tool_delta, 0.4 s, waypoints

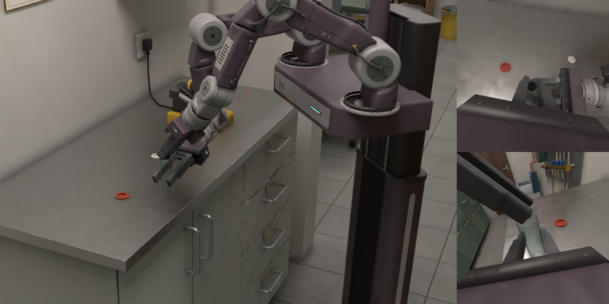R -154 834 1682, -47 35 -81, -86 1 51, 33. L -147 761 1692, -50 78 37, 59 0 80, 21. Camera 877, 1 41 91, 100 -2 0

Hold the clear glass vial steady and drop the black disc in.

R500500499500500500529 L500500500500500500517
